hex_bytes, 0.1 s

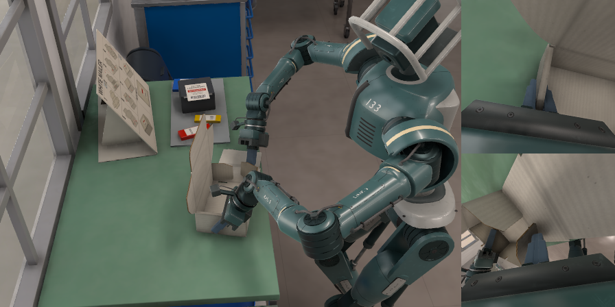R 23 1163 1332, -14 77 -63, 47 61 64, 0. L -76 1167 1099, -55 83 9, 17 0 99, 9. Base. Camera 2044, -2 64 77, 100 3 0

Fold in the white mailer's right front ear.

7EA76085475D7F472EFFF800800800800800800EF9800800800
